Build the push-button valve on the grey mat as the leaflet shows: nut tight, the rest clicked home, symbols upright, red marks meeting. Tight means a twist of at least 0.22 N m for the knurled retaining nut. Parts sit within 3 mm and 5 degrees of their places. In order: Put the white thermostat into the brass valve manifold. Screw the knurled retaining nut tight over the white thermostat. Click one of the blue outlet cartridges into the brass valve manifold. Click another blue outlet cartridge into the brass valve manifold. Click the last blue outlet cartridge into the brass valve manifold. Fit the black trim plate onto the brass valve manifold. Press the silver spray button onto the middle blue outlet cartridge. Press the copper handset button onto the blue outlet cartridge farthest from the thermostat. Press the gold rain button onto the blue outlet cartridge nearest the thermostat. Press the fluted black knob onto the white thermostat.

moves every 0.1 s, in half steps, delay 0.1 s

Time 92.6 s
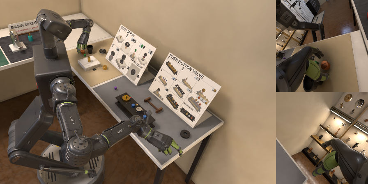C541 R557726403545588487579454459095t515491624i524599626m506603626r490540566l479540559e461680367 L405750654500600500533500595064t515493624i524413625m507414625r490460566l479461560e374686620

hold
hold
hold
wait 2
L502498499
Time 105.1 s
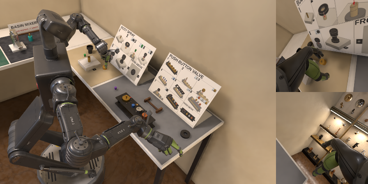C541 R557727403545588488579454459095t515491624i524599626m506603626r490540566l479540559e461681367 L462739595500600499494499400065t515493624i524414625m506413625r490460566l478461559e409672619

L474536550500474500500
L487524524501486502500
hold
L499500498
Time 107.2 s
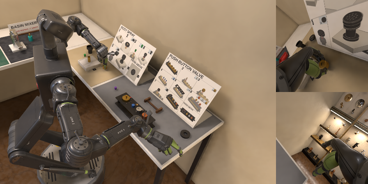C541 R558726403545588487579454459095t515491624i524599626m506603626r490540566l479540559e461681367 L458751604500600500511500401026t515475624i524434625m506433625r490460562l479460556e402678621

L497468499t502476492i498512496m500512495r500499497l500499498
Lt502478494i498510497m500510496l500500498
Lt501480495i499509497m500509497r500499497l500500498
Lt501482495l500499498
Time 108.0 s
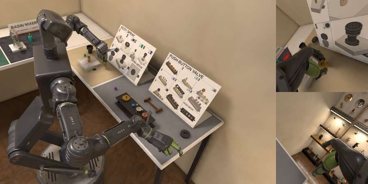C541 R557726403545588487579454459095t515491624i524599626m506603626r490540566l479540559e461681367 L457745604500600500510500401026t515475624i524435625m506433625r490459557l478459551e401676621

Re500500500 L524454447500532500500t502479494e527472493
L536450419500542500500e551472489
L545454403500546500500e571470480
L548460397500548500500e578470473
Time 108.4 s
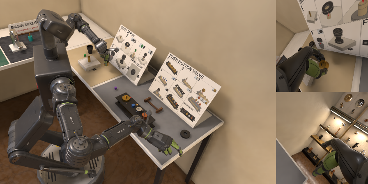C541 R557726403545588487579454459095t515491624i524599626m506603626r490540566l479540559e461680367 L464735590500600500484500401026t515475624i524435625m506434625r490457556l478459551e412670618

L548462394498550501500e578470466
L550466393497550499500e578470458
L548470394499550498500e575474453
L548472394499550498500e571476448
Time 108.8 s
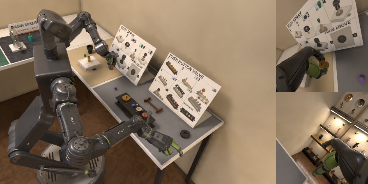C541 R558727403545588487579454459095t515491624i524599626m506603626r490540566l479540559e461681367 L475728569500600500452500412026t515475624i524435625m506434625r490457556l478459551e426665612

L547476392500550500500
L550476393500550500500
L550480393497550499500
L547484392497550499500e551490443
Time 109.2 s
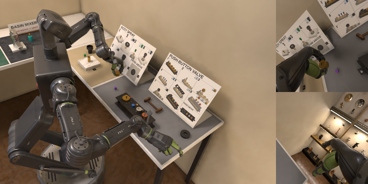C541 R558726403545588487579454459095t515491624i524599626m506603626r490540566l479540559e461681367 L486723545500600501423500436026t515475624i524435625m506434625r490457556l478459551e442660600

L547488392499548498500e550492439
L550488393499548498500e547500438
L550494393499550498500e543506439
L550502393499550498500e541510436
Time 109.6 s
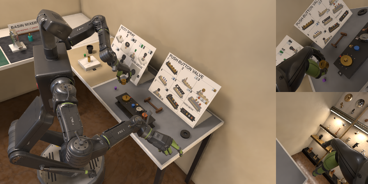C541 R558726403545588487579454459095t515491624i524599626m506603626r490540566l479540559e461680367 L498720521500600501405500469026t515475624i524435625m506434625r490457556l478459551e453659586

L549514395499550498500
L549528398497548499500
L539540420497544499500
L523550452499534498500
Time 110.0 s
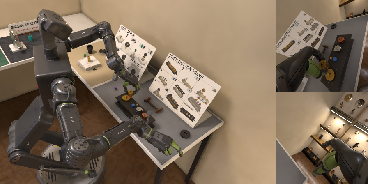C541 R558726403545588487579454459095t515491624i524599626m506603626r490540566l479540559e461681367 L509723497499600501400499507026t515475624i524435625m506434625r490457556l478459551e462664572

L511542480498522497500
hold
L498502504
hold
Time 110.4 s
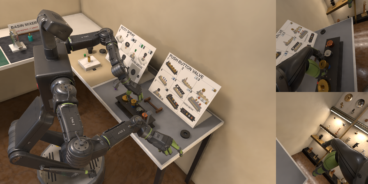C541 R558726403545588487579454459095t515491624i524599626m506603626r490540566l479540559e461681367 L513731490500600500403500525026t515475624i524435625m506434625r490457556l478459551e465670569

hold
hold
hold
L498498504
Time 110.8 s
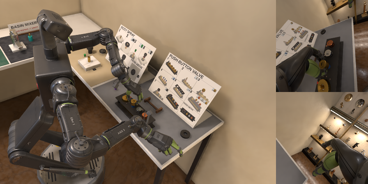C541 R558726403545588488579454459095t515491624i524599626m506603626r490540566l479540559e461681367 L513731490500600500403501525026t515475624i524435625m506434625r490457556l478459551e465670569

hold
hold
hold
L496500501e501494494
L496502501
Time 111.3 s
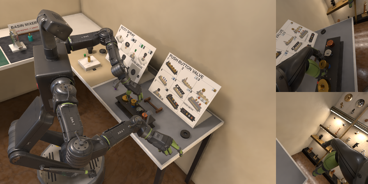C541 R558726403545588488579454459095t515491624i524599626m506603626r490540566l479540559e461681367 L513732490500600500403501525026t515475624i524435625m506434625r490457556l478459551e465670569

L496508501
L497514499
L497516499
L498516501
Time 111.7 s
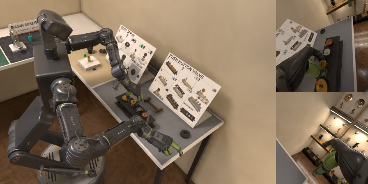C541 R558726403545588488579454459095t515491624i524599626m506603626r490540566l479540559e461681367 L513734490500600500403500525026t515475624i524435625m506434625r490457556l478459551e465672569

L497516502t501479494
L497512502
L497508502
hold
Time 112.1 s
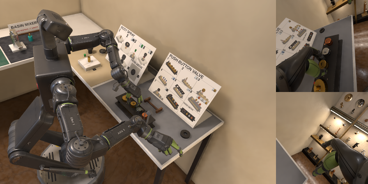C541 R558726403545588488579454459095t515491624i524599626m506603626r490540566l479540559e461681367 L513737490501600499403501525026t515475624i524435625m506434625r490457556l478459551e465673569

Lt501478493m499510496
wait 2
L497502502t502477493i499511497m500511496
L497500502t502476493i499512497
L497496502m500512496
L497494502
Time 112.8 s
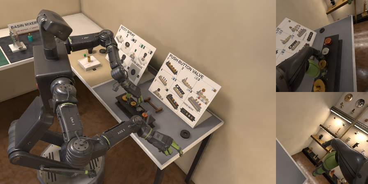C541 R558727403545588488579454459095t515491624i524599626m506603626r490540566l479540559e461681367 L513737490501600499403501525026t515475624i524435625m506434625r490457556l478459551e465673569

hold
Lt501478494i498511497m500511496
Lt501480494i498510497m500510496
Lt501481495m500510497
Lt501486497i498507498m500507498
L497498502t500495499i500502499m500502499
Lt500501500i500499500m500499500
Lt500503500i500497500m500497500
Lt500505500i500495500m500495500
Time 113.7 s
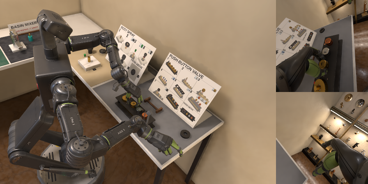C541 R558726403545588488579454459095t515491624i524599626m506603626r490540566l479540559e461681367 L513737490501600500403501525029t515476624i525433625m506432626r490457556l478459551e465673569

Lt500506500i500492500m500493500r500500503l500501502
L498492501t500503500i500494500m500495500r500501504l500502505
L498466501i499497500m500498500r500502507l500501504
L496436505500498500500r500501504e494460502
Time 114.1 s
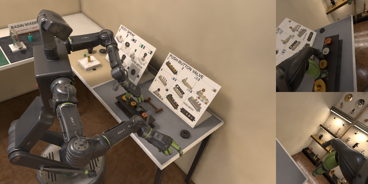C541 R558726403545588488579454459095t515491624i524599626m506603626r490540566l479540559e461681367 L513735490500600500403500525041t515481624i524425626m506425626r490458559l478460554e465673569

L483410521499494496500r499499503l500500502e483442521
L471396542496492491500r500500502e470440545
L458402566494492487500r500500502e456448569
L447420585495492486500l501500502e443462586
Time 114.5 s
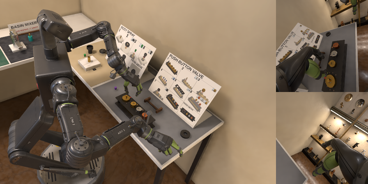C541 R558726403545588488579454459095t515491624i524599626m506603626r490540566l479540559e461680367 L509716496506600498402506520041t515481624i524425625m506425626r490459564l478460557e461662574

L440438597498490489500r500501501e432470588
L439450602499490496500r500501501e424476587
L441458604502492503500r500501501l500500501e417482581
L443466607504492509500l500501501e411490576
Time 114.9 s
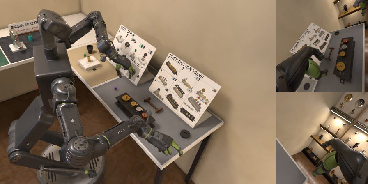C541 R558726403545588488579454459095t515491624i524599626m506603626r490540566l479540559e461681367 L496703517513599497402513513041t515481624i524425625m506425626r490460565l479460559e445655594

L442474610504490517500r500500501e408500571
L442480613504490519500e403508564
L443486615502492513500e393518559
L444490616502492506500
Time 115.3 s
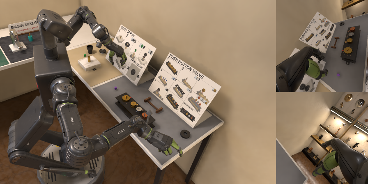C541 R558726403545588488579454459095t515491624i524599626m506603626r490540566l479540559e461680367 L483697541503600499400503507041t515481624i524425625m506425626r490460566l479461560e424654610

L445492618501490504500
L447496617501490504500
L449502616501492502500
L450506617501492502500
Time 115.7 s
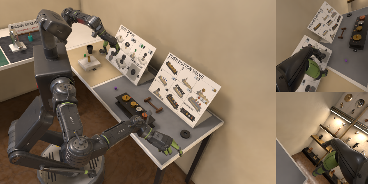C541 R557726403545588488579454459095t515491624i524599626m506603626r490540566l479540559e461681367 L471696566500600499400500500041t515481624i524425625m506425626r490460566l479461560e397663620

L452508618501490502500
L455512618501490502500
L460516618501492502500
L462520618502492499500
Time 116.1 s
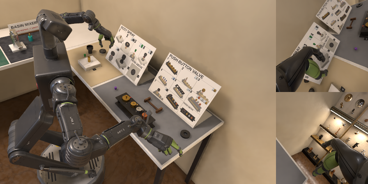C541 R557726403545588488579454459095t515491624i524599626m506603626r490540566l479540559e461681367 L461699592500600499400500493041t515481624i524425625m506425626r490460566l479461560e373675620

L465524619508490494500
L470528618514490488500e437532473
L476532616519492485500e446528474
L482538615521492485500e457526476
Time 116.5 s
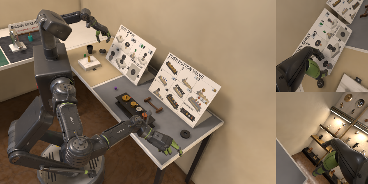C541 R557726403545588488579454459095t515491624i524599626m506603626r490540566l479540559e461681367 L454705619506600506401507486041t515481624i524425625m506425626r490460566l479461560e357682615

L490544612518490490500
L500550612511490495500
L513558610501492502500
L524562605490492507500
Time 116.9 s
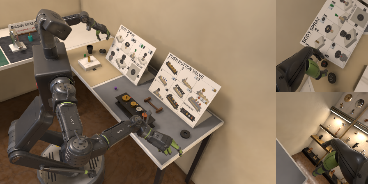C541 R557726403545588487579454459095t515491624i524599626m506603626r490540566l479540559e461680367 L452717647510598516403514480041t515481624i524425625m506425626r490460566l479461560e354684613

L538568598486490507500
L551574589484490509500
L565578577487492509500
L574576561488492508500
